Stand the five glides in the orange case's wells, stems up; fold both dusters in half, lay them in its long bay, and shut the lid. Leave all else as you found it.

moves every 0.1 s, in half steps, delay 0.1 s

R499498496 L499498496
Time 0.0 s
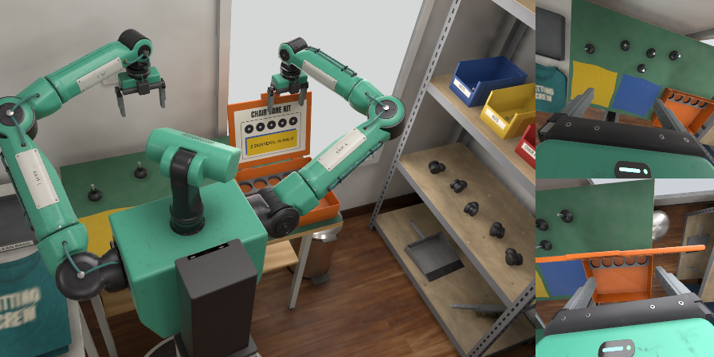C546 R535745577500600501589500546110e597697508 L424731540499600500589501546110e364690470

B500497499
B499489498
R502498499 B499478497
B498466495
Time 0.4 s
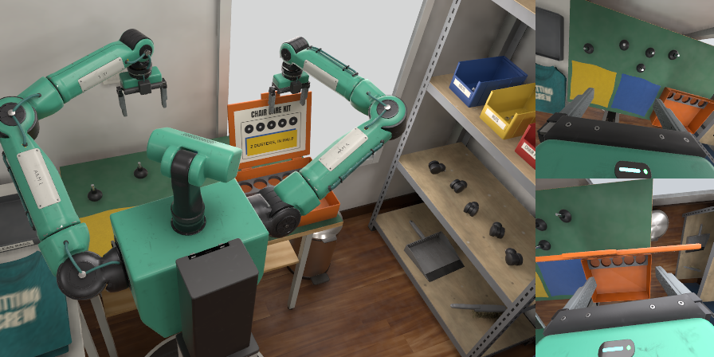C546 R537745578501600501589499545110e599697508 L426731541500600500589500545110e366690471

L508498502 B498456493
B497448491
B496442490
B496437489
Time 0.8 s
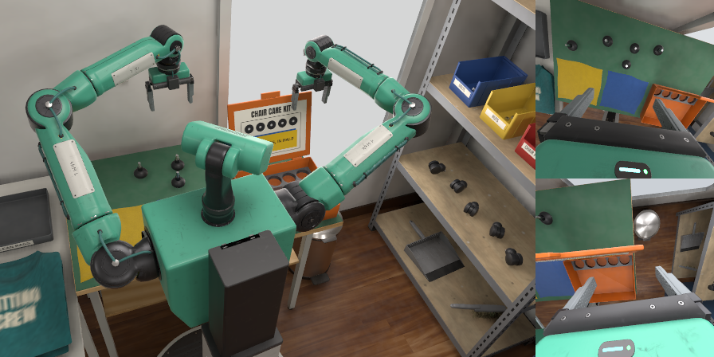C546 R559745585500600500590500543110e617697513 L448731550499600500590501543110e383690480

B496434489
B496434489
B496436489
B496440490
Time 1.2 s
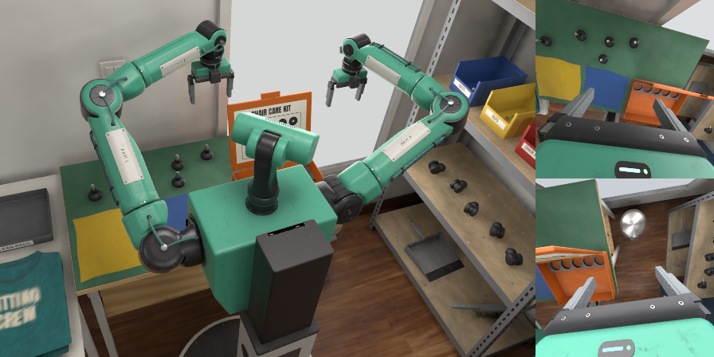C546 R590745593500600500591500541110e645697519 L477730562499600500591501541110e410690494

B497445491
B497452492
B498462493
B498473495
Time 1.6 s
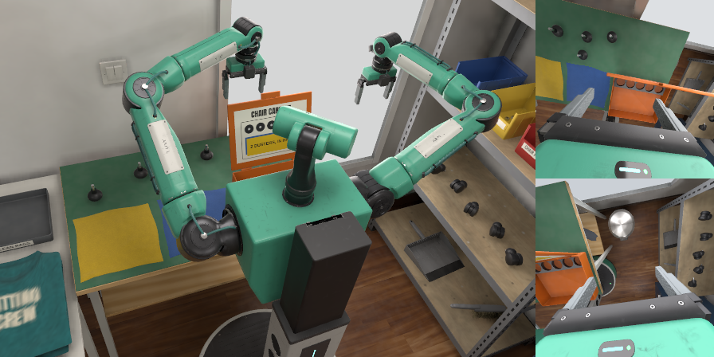C546 R615745598500600500592500538110e669697524 L501730571499600500592501538110e433690504

B499484497
hold
hold
hold
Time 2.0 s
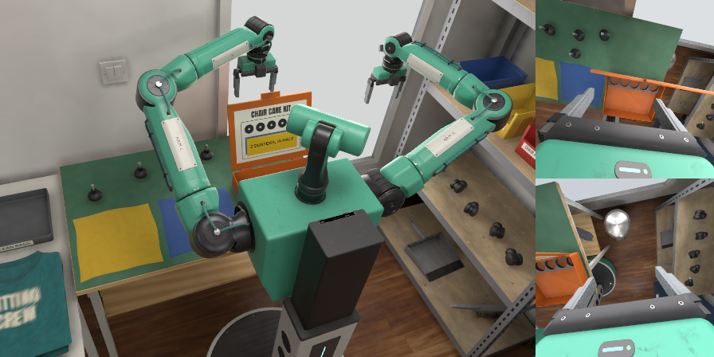C546 R621745600500600500593500538110e677696525 L507730573499600500593501537110e441690508

hold
hold
hold
hold
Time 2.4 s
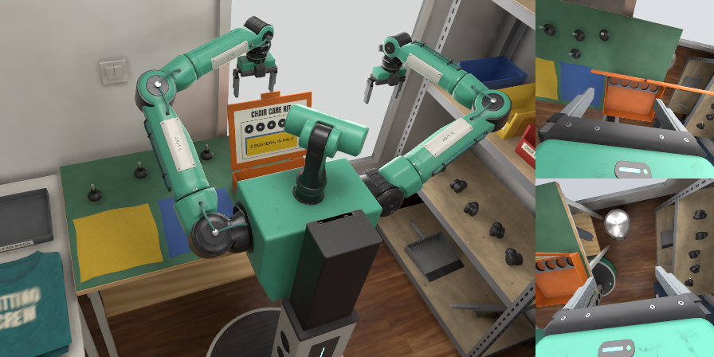C546 R621745600500600500593500538110e677697525 L508730573499600500593501537110e441690508

hold
hold
hold
L486512486500502500494
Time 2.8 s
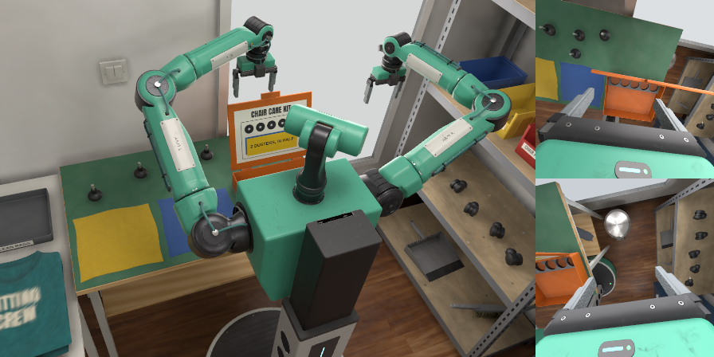C546 R620745600500600500593500538110e677697525 L507730573499600500593501538110e441690508

L468530474500504500483
L448548463500506500500
L435558454502508499489
L431564448500508500500e424532462
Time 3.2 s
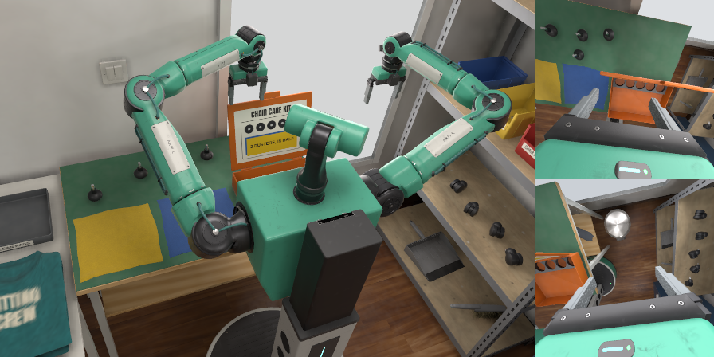C546 R621745600500600500593500538110e677697525 L500738567499600500594501534083e434693505

L431566448500508500489e426532458
L434566448500508500500e430536458
L431566448500508500489e431542455
L429566449500508500500e435540450
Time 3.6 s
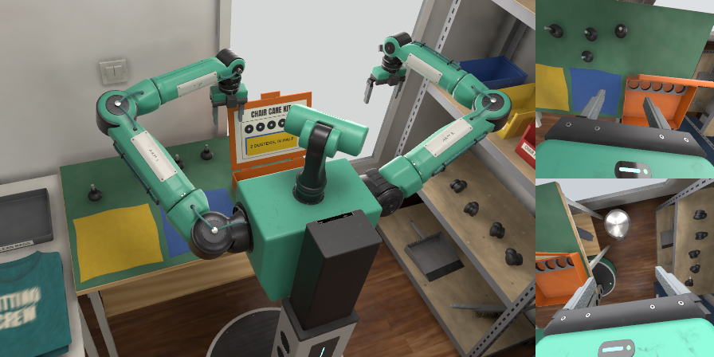C546 R621745600500600500593500538110e677697525 L486752557499600501596500529061e417700496

L428566450500508500490
L428568454500510500500
L427568463500510500495
L422570478500510500500
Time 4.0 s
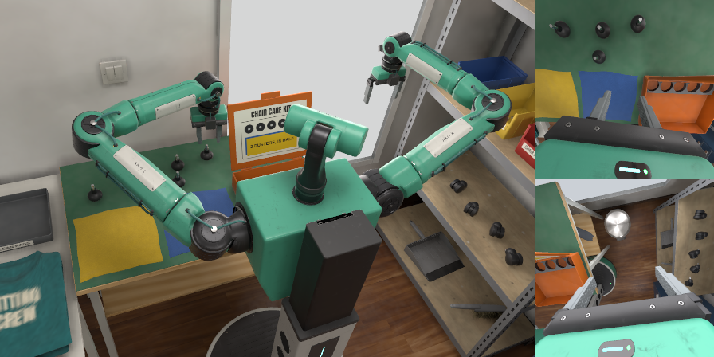C546 R621745600500600500593500538110e677697525 L471766547500600501598500522045e404709485

L420570491498508501500
L420568510498508501500e474540472
L421566526500508500500e482538483
L432568529500508500500e488536493
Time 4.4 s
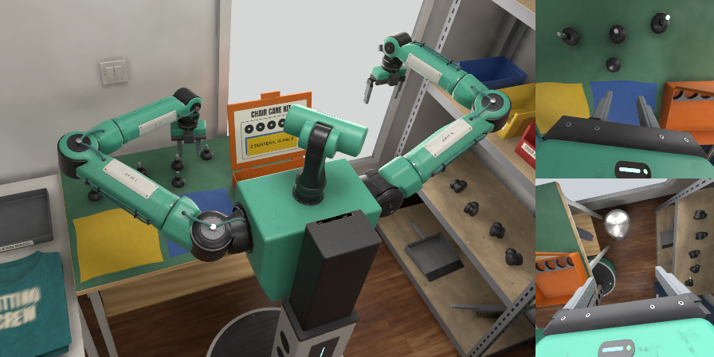C546 R621745600500600500593500538110e677697525 L455781547500600500599500516045e396719476

L445574525500506500500
L467566515
L484550506
L497532499
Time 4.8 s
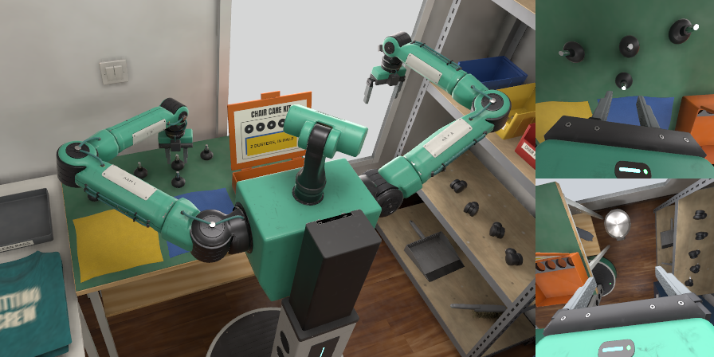C546 R620745600500600500593500538110e677697525 L445795552500600499599500512045e394727475

L501516497
L501508497
L499504498
hold
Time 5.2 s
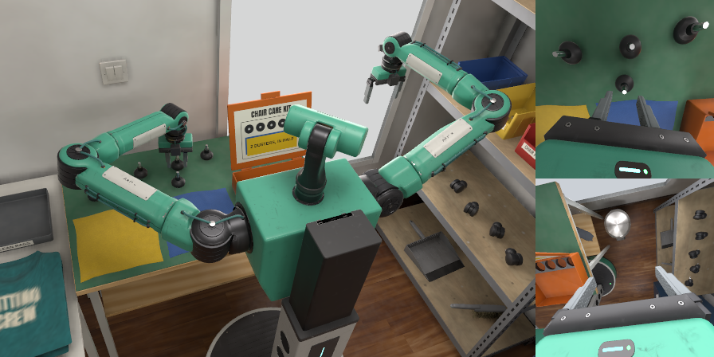C546 R621745600500600500593500538110e677697525 L445799552500600500599500512045e393729475

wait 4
L499496496
hold
hold
hold
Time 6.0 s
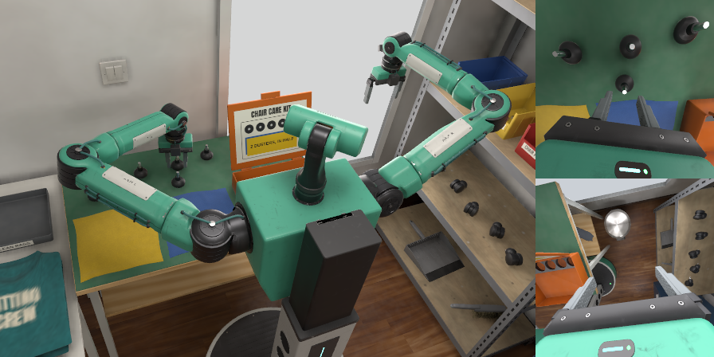C546 R621745600500600500593500538110e677697525 L445799552500600500599500512045e393729475

L501516497
L499534496
L499546496
L498548497e500518507
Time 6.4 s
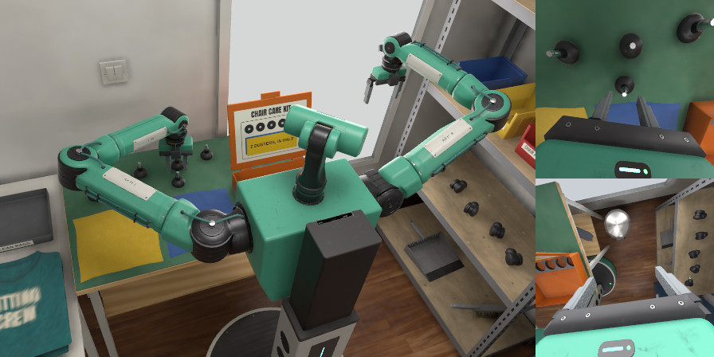C546 R621745600500600500593500538110e677697525 L445804552500600500599500512045e393731475

L498544497e503514508
L499538496
L499524496
L501510497500500500460
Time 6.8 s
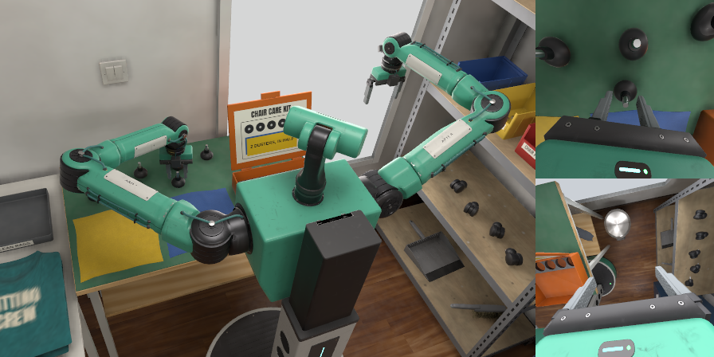C546 R621745600500600500593500538110e677698525 L445813551500600500599500512045e393734476

L499504498500500500460
L499502498500500500460
hold
hold
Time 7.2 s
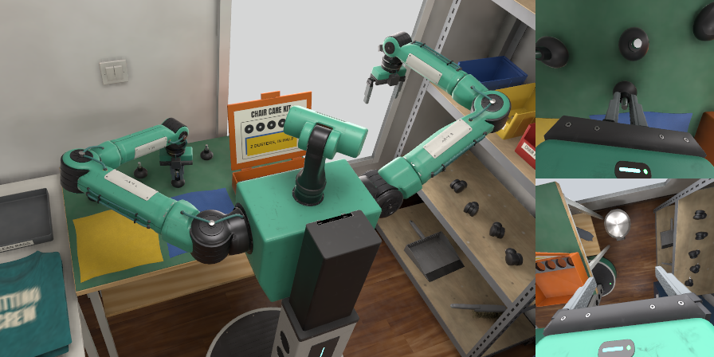C546 R621745600500600500593500538110e677697525 L445814551500600500599500512017e393735477

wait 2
L501476497
L502448496
L510416493
L523404487
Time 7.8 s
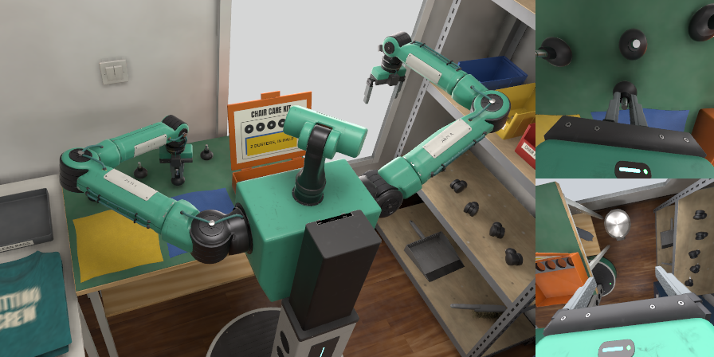C546 R620745600500600500593500538110e677697525 L445809551500600500599500512017e393733476

L551414480e511454509
L578438469
L596466464500502500500
L603486460
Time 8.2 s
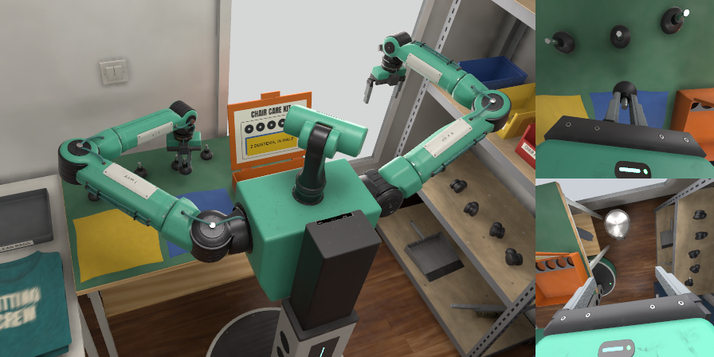C546 R621745599500600500593500538110e677697525 L455792547500600500599500512017e395724477

L607494459500498500500
L611494464502496499500
L611494476501492497500e550480567
L610496488499486498500
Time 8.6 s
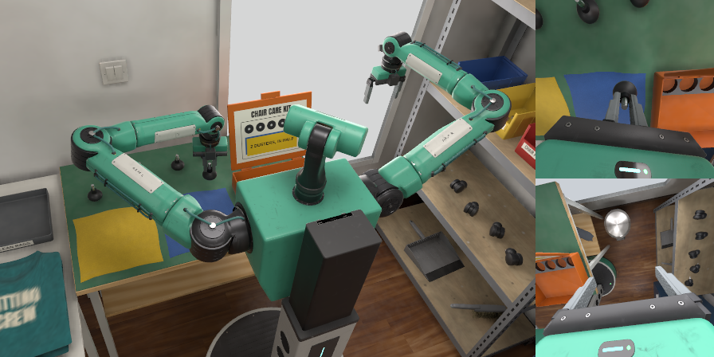C546 R621745600500600500593500538110e677697525 L477790540499600500599501513017e402721487

L608500509499476498500
L602508526501470497500
L577530532501474497500
L547552531502480499500e547520548
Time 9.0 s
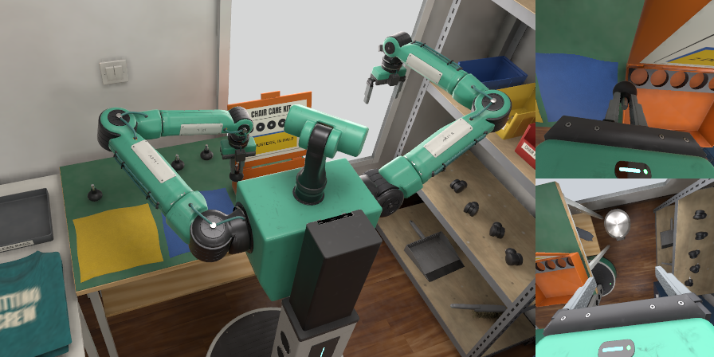C546 R621745600500600500593500538110e677697525 L500791542500600500596500528017e416719504

L519560521
L503550512500496500500
L498534504
L497518499
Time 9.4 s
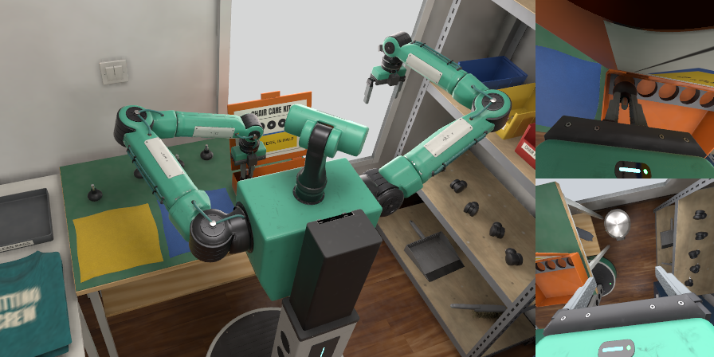C546 R621745600500600500593500538110e677697525 L506802547500600500593500537017e423723511

L496508498
L498504497
hold
hold
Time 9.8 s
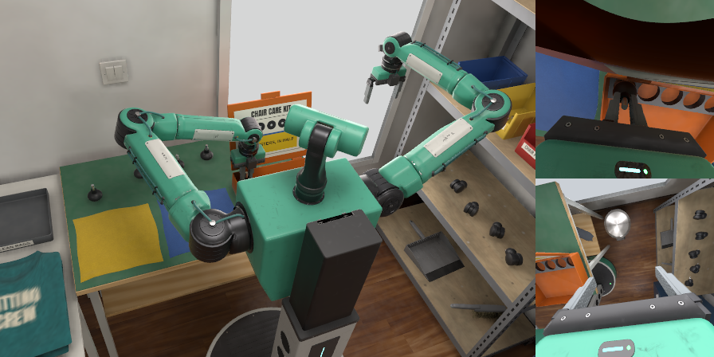C546 R621745600500600500593500538110e677697525 L506805547500600500593500537017e423725512

hold
L499514498
L497530499
L497534499
L497528499
